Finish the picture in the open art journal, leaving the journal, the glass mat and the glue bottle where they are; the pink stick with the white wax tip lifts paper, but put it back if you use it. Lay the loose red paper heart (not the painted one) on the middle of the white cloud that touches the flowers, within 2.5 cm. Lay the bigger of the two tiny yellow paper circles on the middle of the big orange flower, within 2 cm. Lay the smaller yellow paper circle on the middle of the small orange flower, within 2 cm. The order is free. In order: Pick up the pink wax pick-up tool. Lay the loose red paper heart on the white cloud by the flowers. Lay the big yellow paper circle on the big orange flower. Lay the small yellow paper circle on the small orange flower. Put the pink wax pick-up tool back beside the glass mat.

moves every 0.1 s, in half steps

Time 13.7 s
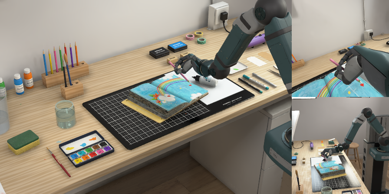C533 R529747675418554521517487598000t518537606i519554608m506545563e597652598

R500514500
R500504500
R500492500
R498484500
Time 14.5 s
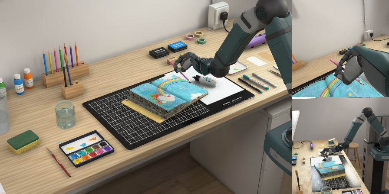C533 R529745676418554521517487598000t518537606i519554608m506545563e598651596

R500498500
hold
Rt501513494i504484487
hold
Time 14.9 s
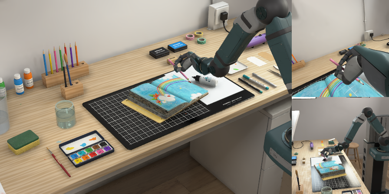C533 R529745676418554521517487598000t518537606i519554608m506545563e598651596

R500498498500500502500
R501490494501502510500
R500482486500504518500
R497476472501502526500
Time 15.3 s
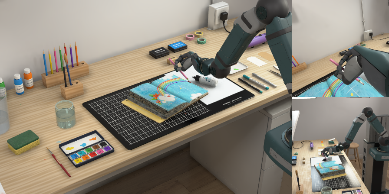C533 R529743674415548522519488597000t518537606i519554608m506545563e598650596

R491474459502500532500
R484476450500498534500
R479478446498496534500
R479482444498494534500
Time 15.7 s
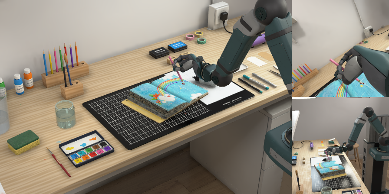C533 R526737666407529522520491598000t518537606i519554608m506545563e596650594

R479484442498492534500
R479488442498490536500
R479492446496490537500
R482498452496490535500
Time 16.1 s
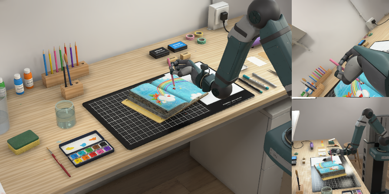C533 R522733653401501515515499599000t518537606i519554608m506545563e591653594

R489504457496490533500
R496508470496492529500
R500510484497496523500
R501508492500498514500
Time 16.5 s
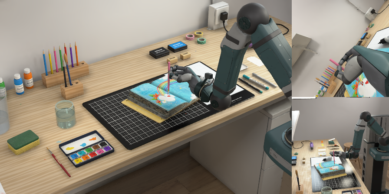C533 R521733646402482510510504599000t518537606i519554608m506545563e584659597

R501506496
R500504500500500502500
hold
R500500500
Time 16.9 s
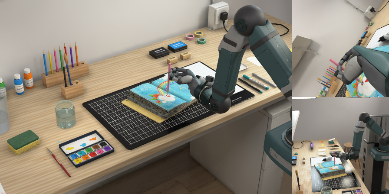C533 R521734646403479510509504599000t518537606i519554608m506545563e582661599

hold
hold
hold
R506504497
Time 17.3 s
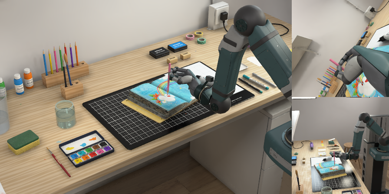C533 R521734646403479510509504599000t518537606i519554608m506545563e583661598

R511508495
R502508500t500513494
R489508505
R485512506
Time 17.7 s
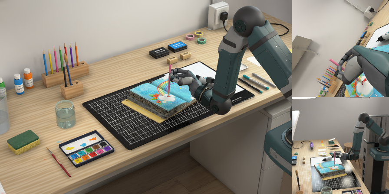C533 R521736646403479510509504599000t518537606i519554608m506545563e582662599

R490514503
R496508500500500500500
R496506500
hold
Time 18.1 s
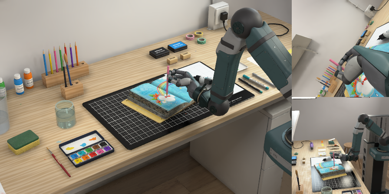C533 R519737646403478509509504600000t518537606i519554608m506545563e580664600

R496504500
R498496500
R500486500
R502480500500500500500
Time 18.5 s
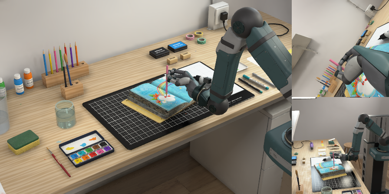C533 R519736647403479509509504600000t518537606i519554608m506545563e581663599

R502480500
R500488500
hold
hold
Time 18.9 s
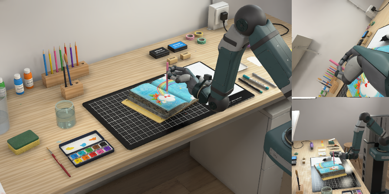C533 R519733647403479509509504600000t518537606i519554608m506545563e583660598

hold
R497494504501502492500
R493490511504502481500
R497490521507506473500
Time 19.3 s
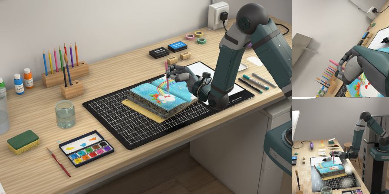C533 R518733648402485510510503599000t518537606i519554608m506545563e585658596

R498498531508508467500
R501506540508508465500
R506510546507508463500
R508516549505508463500
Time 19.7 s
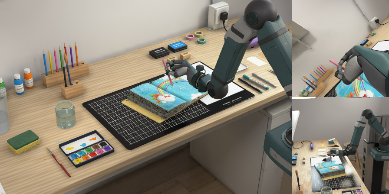C533 R518734656402509515515494599000t518537606i519554608m506545563e590654594

R506522550505506463500
R503528544505504463500
R500528536506500465500
R499524526504500471500
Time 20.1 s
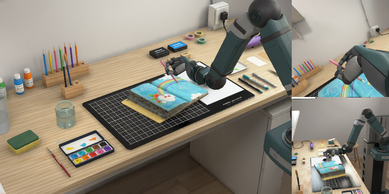C533 R519741665408533518514485598000t518537606i519553608m506545563e593653596

R500520516502498480500
R501512508501498488500
R500506502
hold
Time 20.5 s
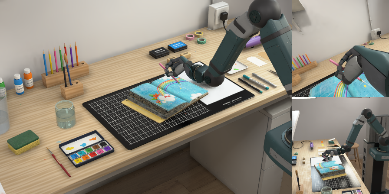C533 R519744667411543518512483598000t518537606i519553608m506545563e593653596

R500500500500500500500
hold
hold
R500508500
R498514498
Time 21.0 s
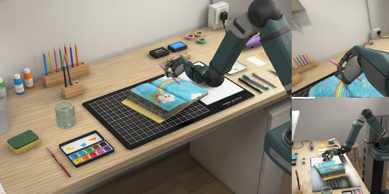C533 R519745667411543518512483598000t518537606i519554608m506545563e592654597

R498518498
R498516498
R500510500
R500502500
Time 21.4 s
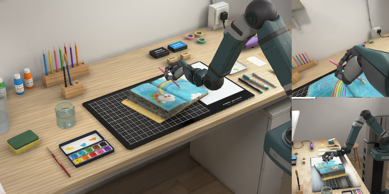C533 R518748667411543518511483598000t518537606i519553608m506545563e591656598

R500492500
R500484500
R500480500
R500482500
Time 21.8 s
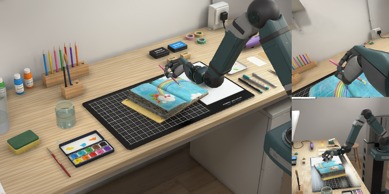C533 R518745667411543518511483598000t518537606i519554608m506545563e592654597

R498488500
R500494500
R500498500
hold
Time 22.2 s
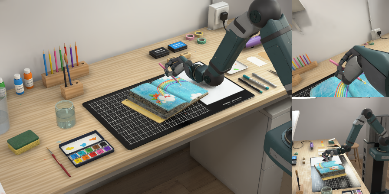C533 R518743667411543518511483598000t518537606i519554608m506545563e593653596

Rt501512495i504484486
hold
R500498498500500502500
R501488494499502510500
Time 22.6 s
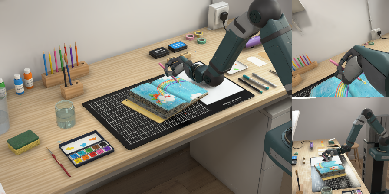C533 R518743667411541518512483598000t518537606i519553608m506545563e593653596

R501478490498502518500
R493474479499500526500
R486472467498498532500
R479474460496494535500
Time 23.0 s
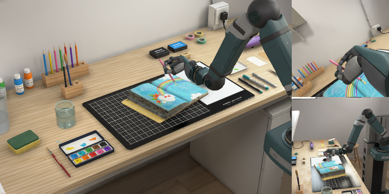C533 R517737663405526517514487598000t518537606i519553608m506545563e592653595

R474478455496492535500
R470484451495490537500
R470488451495488537500
R477496459494490535500
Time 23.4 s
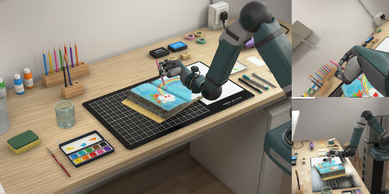C533 R511732652400498510510495599000t518537606i519553608m506545563e586656595

R484502466494490533500
R491508477496492529500
R499512488497494523500
R501510494498498514500
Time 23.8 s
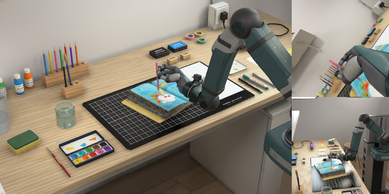C533 R509733647402481505506499600000t518537606i519553608m506545563e579663598

R502506498
hold
R500502500500500500500
hold
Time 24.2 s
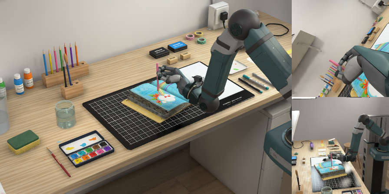C533 R510734647403478505505500600000t518537606i519553608m506545563e578664598

hold
R504504498
R508508497
R502508500
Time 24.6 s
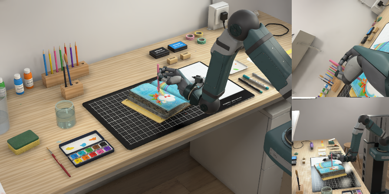C533 R510735647403478505505500600000t518537606i519553608m506545563e578665599

R492506503
R490508503
R494510501
R496508500
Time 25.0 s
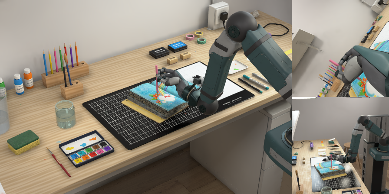C533 R509737647403478505505499600000t518537606i519553608m506545563e577667600

R496504500
R496504500
R496502500
R498494500
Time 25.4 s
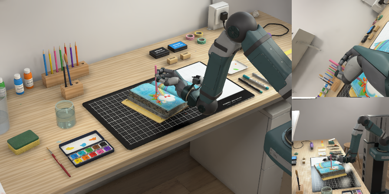C533 R508737647403478505505499600000t518537607i519553608m506545563e577667600

R500484500
R500478500500500500500
R500482500
R500488500
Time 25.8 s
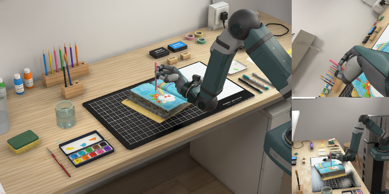C533 R508733648403478505505500600000t518537607i519553608m506545563e578664598

hold
hold
hold
R494496497501500492500
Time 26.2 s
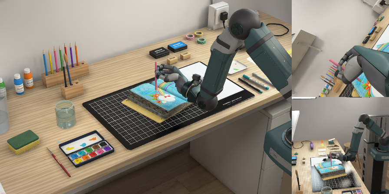C533 R508733648402479505505500600000t518537607i519553608m506545563e579664598

R489492493504500483500
R488490485507500475500
R487492477508498469500
R490496471510498465500
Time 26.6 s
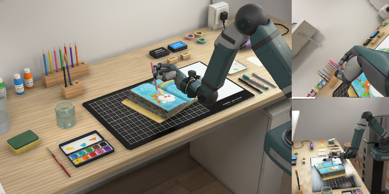C533 R505732645400495504504495600000t518537607i519553608m506545563e582658593

R492502469510496465500
R492508467510494465500
R492512467510492467500
R492516469512492466500
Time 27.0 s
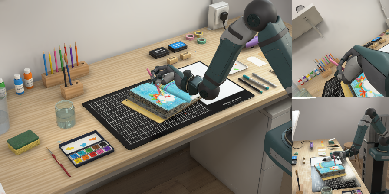C533 R504735637403523500497486599000t518537607i519553608m506545563e587651587

R491518473512492466500
R489518479509492473500
R492516487506494481500
R493510493503496490500
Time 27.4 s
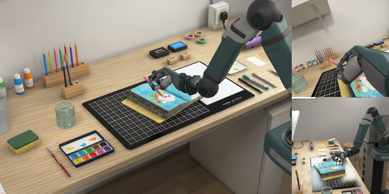C533 R502739633408540497489481598000t518537607i519553608m506545563e589649584

R498504496501498496500
hold
hold
hold
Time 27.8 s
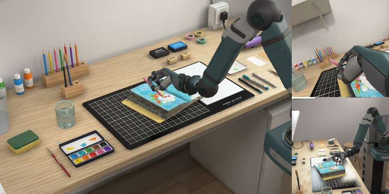C533 R502739633409541497488481597000t518537607i519553608m506545563e589649583

R500506502
R502512502
R502514502
R502514500
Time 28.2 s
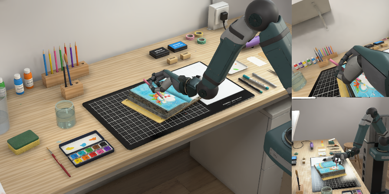C533 R503741633409541497489481597000t518537607i519553608m506545563e588650584

R500510500
R500502500
R500492500
R500484500
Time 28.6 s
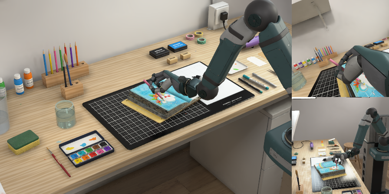C533 R503742633409540497489481597000t518537607i519553608m506545563e587650585

R500482500
R502482500
R500486500
R500492500
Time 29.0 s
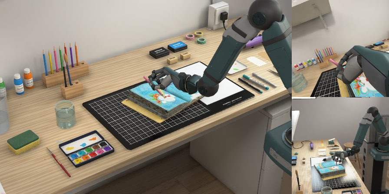C533 R503738633409540497489481597000t518537607i519553608m506545563e590648583

hold
hold
R506492503497504510500
R513486506493506521500
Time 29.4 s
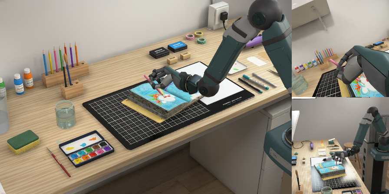C533 R503737634407536498491482598000t518537607i519553608m506545563e590648583

R515486510490508530500
R516488512488506536500
R514492512489506538500
R513498510489504538500
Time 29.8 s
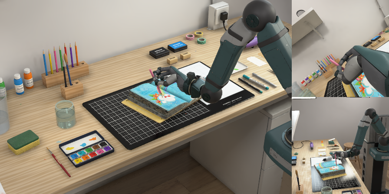C533 R506734636401511500499489599000t518537607i519553608m506545563e587652587

R517504510489502538500
R519508510489502538500
R519508508492500531500
R519506506493500525500
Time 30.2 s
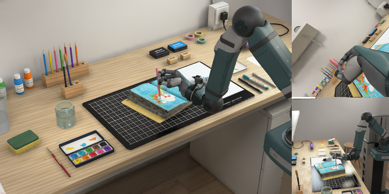C533 R510734638401489501502496600000t518537607i519553608m506545563e580659593

R513504504496500515500
R504502503499500506500
hold
R500500500
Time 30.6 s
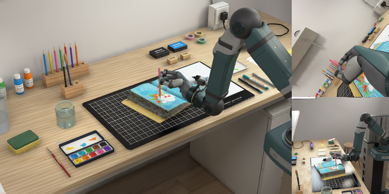C533 R511734638402482502502498600000t518537607i519553608m506545563e579662595

hold
hold
R502504498
R504508498
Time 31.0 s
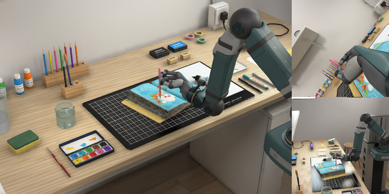C533 R511735638402482502502498600000t518537607i519553608m506545563e579662595

R500508500
R496506502
R496506502
R498508502
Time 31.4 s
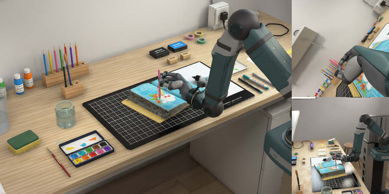C533 R511736638402482502502498600000t518537607i519553608m506545563e578663596

R498506502
R496504502
hold
R496502500
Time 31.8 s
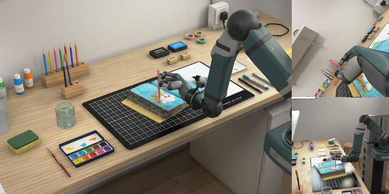C533 R510737639402482501502498600000t518537607i519553608m506545563e577664596

R498494500
R500484500
R500480500
R500480500
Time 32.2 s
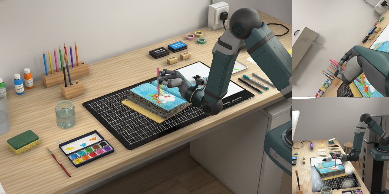C533 R510734639402482501502498600000t518537607i519553608m506545563e579662595

hold
hold
hold
R504494500503502494500
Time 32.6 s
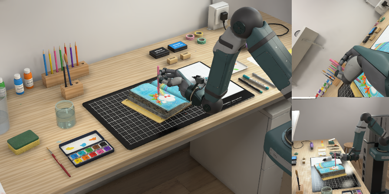C533 R510733639402483502502497600000t518537607i519553608m506545563e579661594

R508490501504504485500
R518490500507506475500
R526494501510506467500
R535498504512508464500t499512494
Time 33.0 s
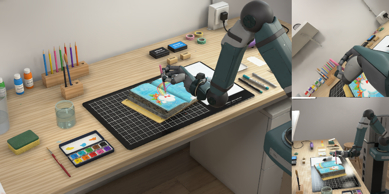C533 R514732639400502505505491599000t518537607i519553608m506545563e586654591

R539504505512508464500
R539508505509506463500
R539508505509506463500
R541510505509504463500
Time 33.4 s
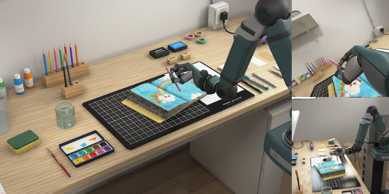C533 R523734641405528511506481598000t517537606i519553608m506545563e595647586

R539514505509502463500
R539516507507502463500
R541516507505502463500
R541516507505500463500
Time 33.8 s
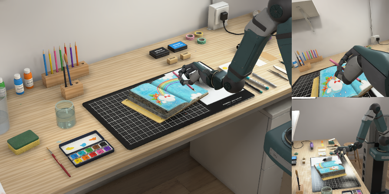C533 R532739642416552514501475597000t517537606i519553608m506545563e603642581

R541518507506498465500
R541520507506498465500
R543522507505496463500
R543524507504496463500
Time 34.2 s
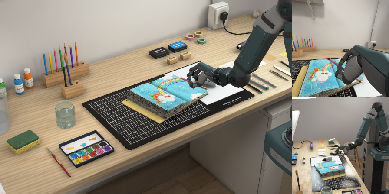C533 R541744643432571515492472596000t517537606i519553608m506545563e609640577

R543524509502496466500
R543526509502494466500
R543526509502492464500
R545526506500492466500
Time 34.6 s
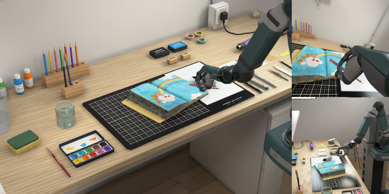C533 R550750644449585513482474595000t517537606i519553608m506545563e613639575

R545528506498492466500
R545530506498492466500
R547532508496490468500
R547532506496490468500
